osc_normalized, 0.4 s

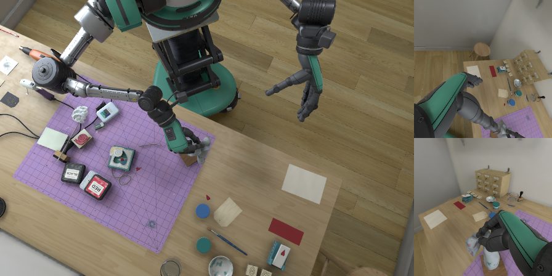R 549 -141 180, 23 58 -78, 93 -36 0, 0, tips 12 41 124, 23 49 125, 6 45 62, -10 43 56, -22 42 51. L 588 91 389, 22 -74 -64, -69 -58 43, 96, tips 15 12 123, 21 -106 124, 4 -106 125, -13 -107 122, -28 -104 102. Camera 761 -202 1046, -25 10 -96, 39 92 0

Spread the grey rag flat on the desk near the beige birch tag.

[-0.048, -0.103, -0.414, -0.010, 0.007, 0.114, 1.00, 0.000, 0.000, 0.000, 0.000, 0.000, 0.000, 0.000, 0.000, 0.000, 0.000, 0.000, 0.000, 0.000, 0.000, 0.000, 0.000, 0.000, 0.000, 0.000, 0.000, 0.000, -1.00, 0.000, 0.000, 0.000, 0.000, 0.000, 0.000, 0.000, 0.000, 0.000, 0.000, 0.000, 0.000, 0.000, 0.000, 0.000]
